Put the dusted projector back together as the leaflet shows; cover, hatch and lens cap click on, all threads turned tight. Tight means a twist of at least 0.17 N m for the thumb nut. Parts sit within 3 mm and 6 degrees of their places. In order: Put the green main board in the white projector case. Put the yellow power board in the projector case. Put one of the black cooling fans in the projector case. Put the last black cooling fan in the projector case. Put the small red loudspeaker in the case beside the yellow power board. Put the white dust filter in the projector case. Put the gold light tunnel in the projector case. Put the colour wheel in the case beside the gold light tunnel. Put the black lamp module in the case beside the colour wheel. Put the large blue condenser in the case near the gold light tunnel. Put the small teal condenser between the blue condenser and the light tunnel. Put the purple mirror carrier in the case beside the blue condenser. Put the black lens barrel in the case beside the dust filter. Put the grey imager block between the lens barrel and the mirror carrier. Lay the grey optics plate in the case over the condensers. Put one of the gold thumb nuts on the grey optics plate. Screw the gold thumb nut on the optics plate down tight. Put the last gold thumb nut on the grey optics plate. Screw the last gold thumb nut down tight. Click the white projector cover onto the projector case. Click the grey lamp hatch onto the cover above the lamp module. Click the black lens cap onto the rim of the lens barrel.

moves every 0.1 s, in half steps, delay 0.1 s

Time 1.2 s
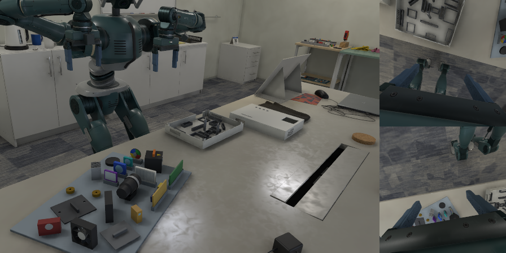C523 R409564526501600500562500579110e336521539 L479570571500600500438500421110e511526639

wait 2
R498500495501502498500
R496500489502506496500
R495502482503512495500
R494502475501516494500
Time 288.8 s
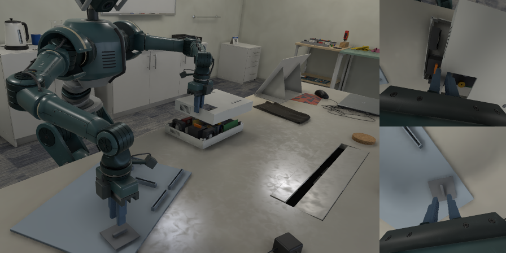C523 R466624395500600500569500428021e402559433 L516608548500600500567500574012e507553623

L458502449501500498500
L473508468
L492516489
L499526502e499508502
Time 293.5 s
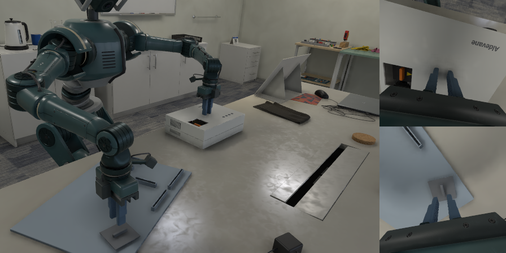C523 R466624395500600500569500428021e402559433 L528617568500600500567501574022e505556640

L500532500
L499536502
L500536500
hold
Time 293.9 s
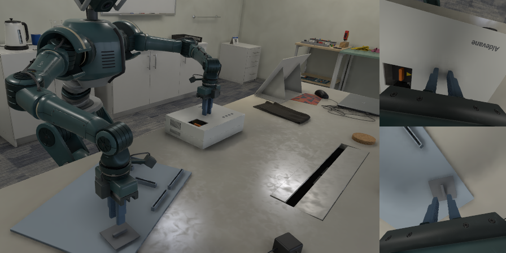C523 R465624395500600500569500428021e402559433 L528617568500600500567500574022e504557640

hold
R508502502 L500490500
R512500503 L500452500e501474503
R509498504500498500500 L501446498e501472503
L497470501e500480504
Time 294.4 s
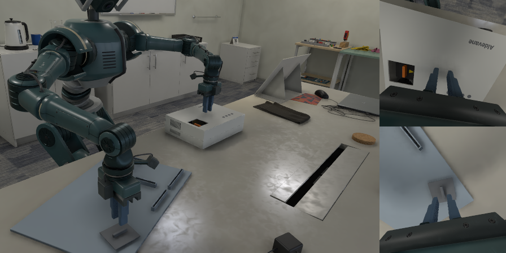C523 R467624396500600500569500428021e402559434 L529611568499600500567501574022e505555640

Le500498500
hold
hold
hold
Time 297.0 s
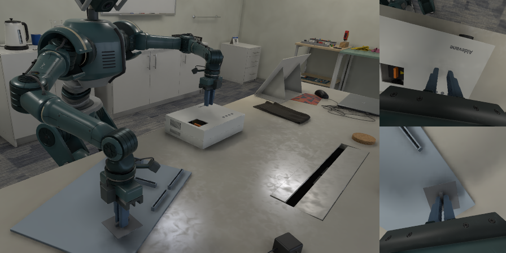C523 R470627398500600500572500431007e404560434 L531610581500600499567501574022e501553651

R595490584500464500500 L520502593e467494562
R589486588500464500500e561506515 L517500581e470496550
R585482593500464500500 L515498562
R580480597500466500500 L510498536
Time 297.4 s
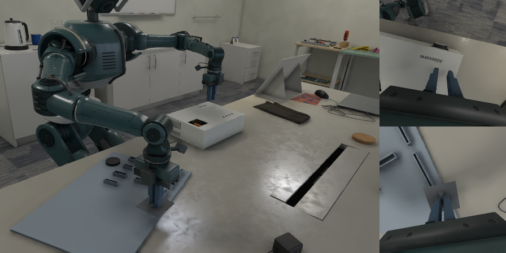C523 R489624416500600500587500451007e417562437 L535610600499600500567501574022e494552664

R574486601500466500500
R571484604500464500500
R565482606501464498500
R560482612501464498500
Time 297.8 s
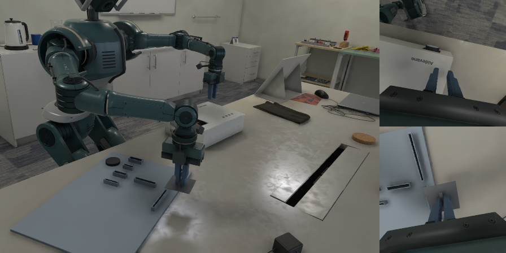C523 R505621437500600500597500475007e430561442 L536610605499600500567501574022e492552666

R553482613502464501500
R549482618502464501500
R542482617500466500500
R535482623500464500500
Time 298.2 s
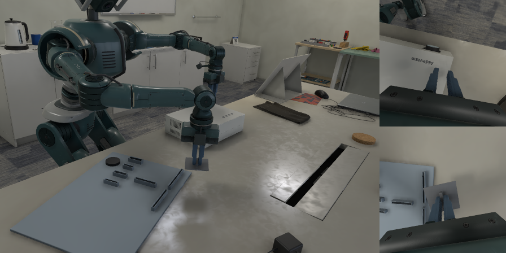C523 R517617461500600500600500501007e442561449 L536610605499600500567501574022e492552666

R529480622500464500500
R522480623501464498500
R517482623501464498500
R512482625500464500500
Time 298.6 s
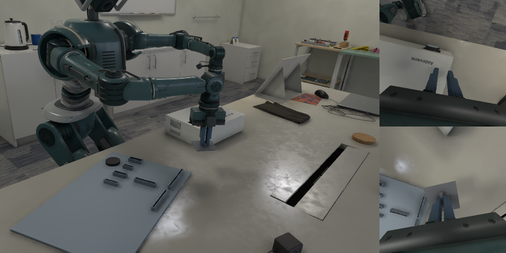C523 R523613486500600500596500526007e452560459 L536610605499600500567500574022e492552666

R505482626500464500500
R497482624502464501500
R492482626502464501500
R486482624500464500500
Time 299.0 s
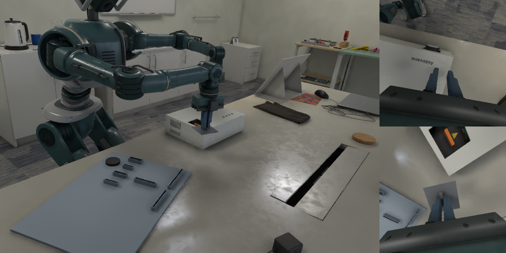C523 R524609513500600500586500551007e461558470 L536610605499600500567500574022e492552666

R481482621500464500500
R480484603500468500500
R482488580500476500500
R489494543502488501500
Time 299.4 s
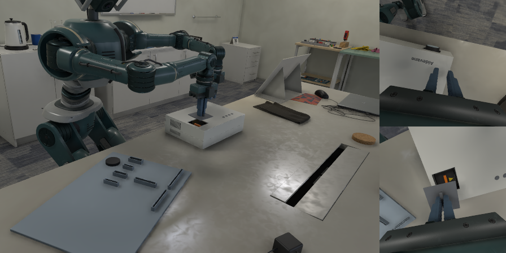C523 R520605537500600499571501571007e468557483 L536610605499600500567500574022e492552666

R495498515503496499500
hold
R501500498500500500500
hold
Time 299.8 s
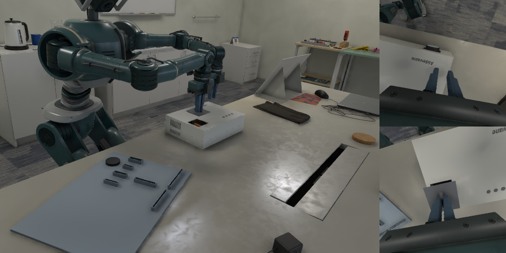C523 R518605543500600500566500575007e469556486 L536610605499600500567500574022e492552666

hold
R500518500
R502536501
R503548499
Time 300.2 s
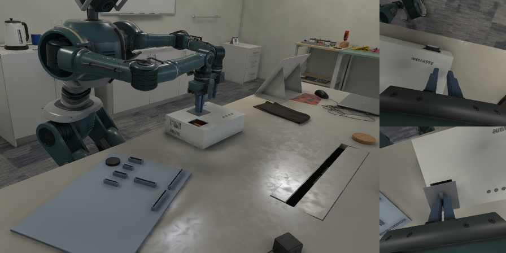C523 R518605543500600500566500575007e469557486 L536610605499600500567501574022e492552666

R503544499
R500528500
R500510500499500497500
hold
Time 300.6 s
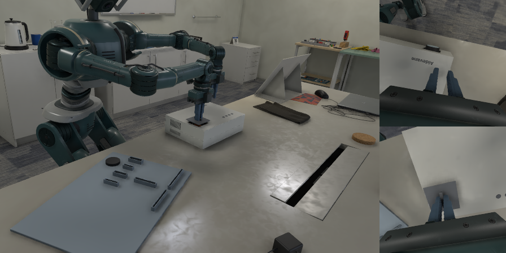C523 R519614543500600500566500575007e468561487 L536610605499600500567501574022e492552666

hold
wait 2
R500502500
R500506500
R500512500
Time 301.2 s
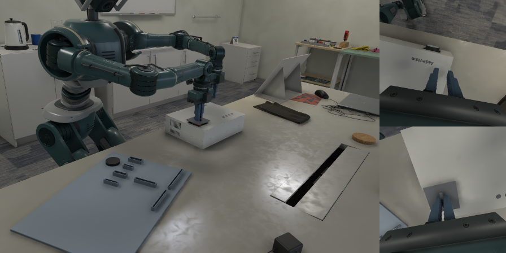C523 R519614543501600500566500575007e468561486 L536610605499600500567501574022e492552666

R500512500
R500512500
hold
R500500500
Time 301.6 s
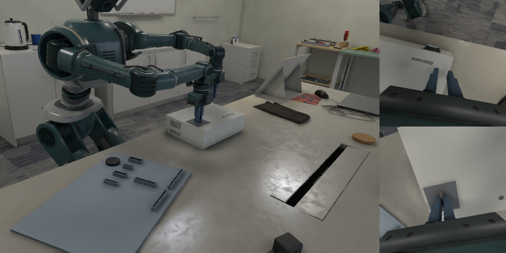C523 R519616543501600500566500575007e468562486 L536610605500600500567500574022e492552666

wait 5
R499506502
R499510502500502500500
R499516502
R499522502
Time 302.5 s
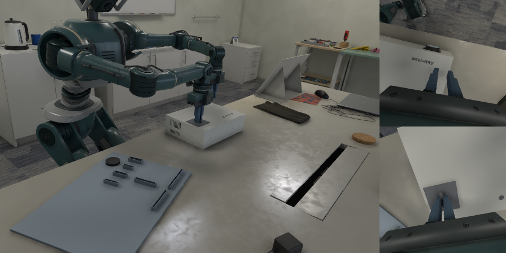C523 R519616543501600500567500574007e468562487 L536610605500600500567500574022e492552666

R500526500
R500532500
hold
hold
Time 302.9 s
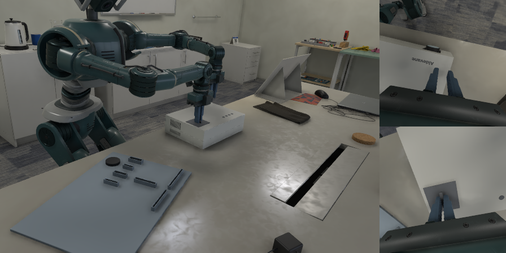C523 R519616543501600500567499574007e468562487 L536609605500600500567500574022e492552666

R499530502499500502500
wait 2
R500514500
R500500500
R499498502
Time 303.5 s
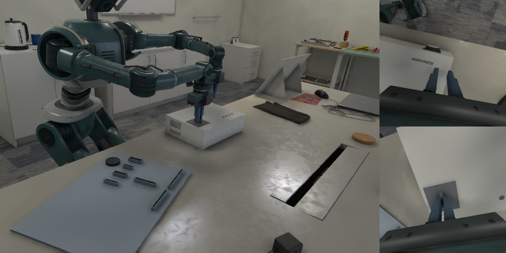C523 R519616543501600499567500574007e468562487 L536610605500600500567500574022e492552666

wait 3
R499496502
hold
hold
R500500500
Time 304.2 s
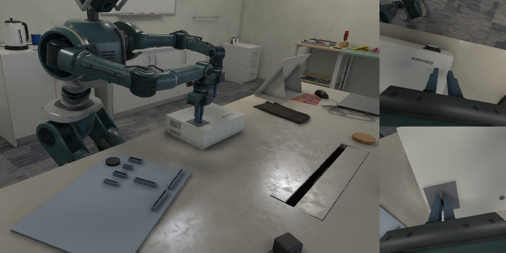C523 R519616543501600499567500574007e468562487 L536610605499600500567501574022e492552666

hold
hold
hold
R500500500500500500509
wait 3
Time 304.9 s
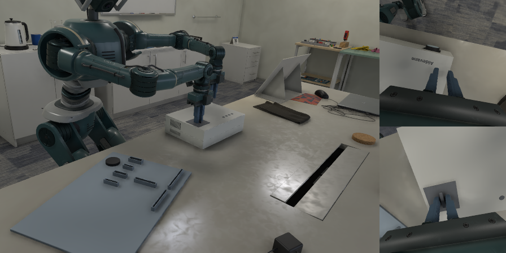C523 R519616543501600499567500574016e468562487 L536610605499600500567501574022e492552666

R500486500
R500452500
R488440488502508501500
R459472452500530500500
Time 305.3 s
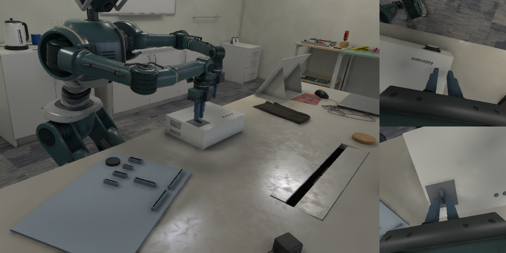C523 R519610543501600500567500574016e469560487 L536610605499600500567501574022e492552666

R434510420499552502540
R422524408499562502540
R420524407499564502500
R420524407500564500496
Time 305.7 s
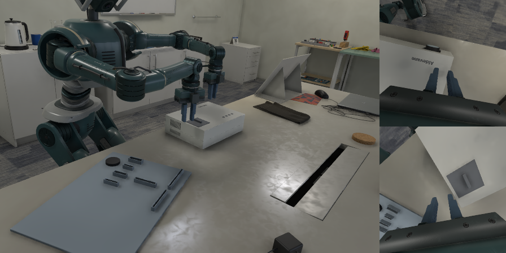C523 R506611527500600500589500546030e461560470 L536610605499600500567501574022e492552666

R418526406500564500496
R420526407501564503496
R419526409501564503496
R421526410499562502496
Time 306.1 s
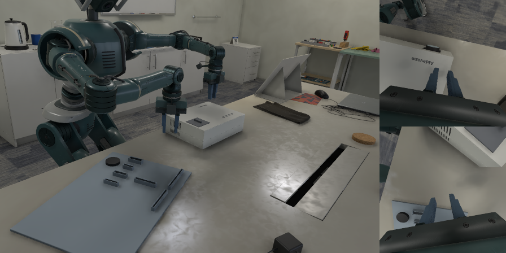C523 R489616508500600500600500501032e444564451 L536610605499600500567501574022e492552666

R420526407499562502500
R422524408499562502496
R421524410499562502500
R421524410499562502496
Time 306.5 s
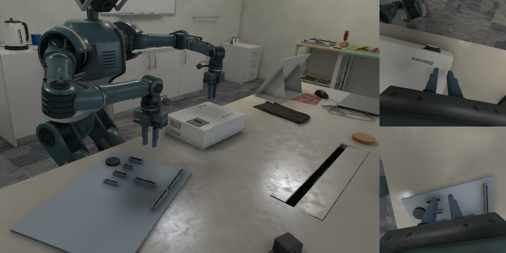C523 R473621488500600500590500457024e420564438 L536610605499600500567501574022e492552666

R425522414500560500540
R438518429500550500500
R456512448500534500500
R479506475499516502500
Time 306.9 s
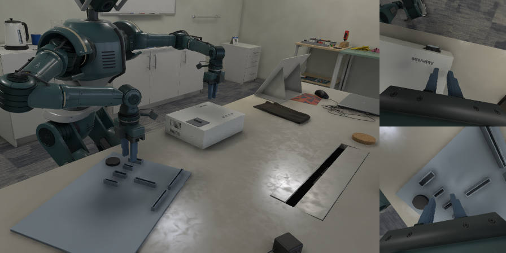C523 R458625472500600501567500426041e396560433 L536610605499600500567501574022e492552666

R494502493
hold
R500500500500500500500
R500500500
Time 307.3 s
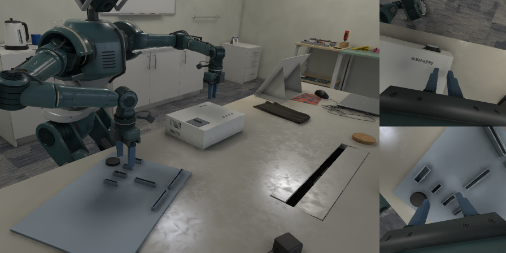C523 R457626470500600500564500423064e392558433 L536610605499600500567501574022e492552666

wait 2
B497501500
B488506501
B474513503
B463519504
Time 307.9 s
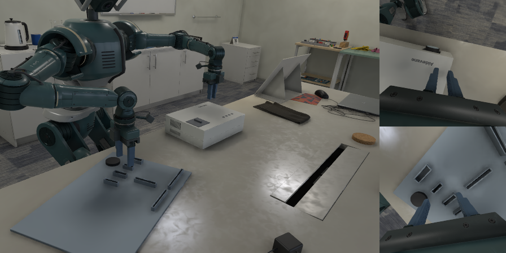C523 R456626471500600501564501423064e390558435 L535610606499600500567500574022e491552667

B460520504
B469516502
B484508501
hold
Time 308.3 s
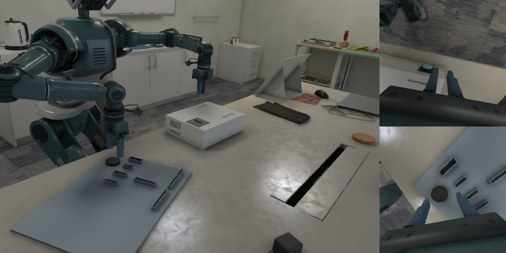C523 R444626484500600500565500424064e380558446 L522609619500600500566501575022e478552680

hold
hold
hold
hold
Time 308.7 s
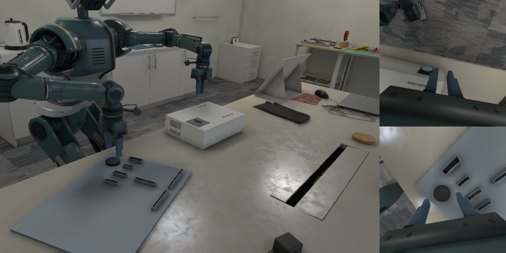C523 R444626484500600500565500424064e379558447 L522610619499600500566501575022e477552680

hold
R497500501
R492500503
R493500501500502500500
R497500501
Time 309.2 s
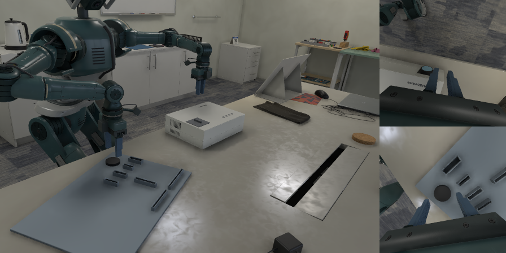C523 R443626484500600500565500424064e379558447 L522610620499600500566501575022e477552680

hold
hold
R501526498
R501550498501500498500
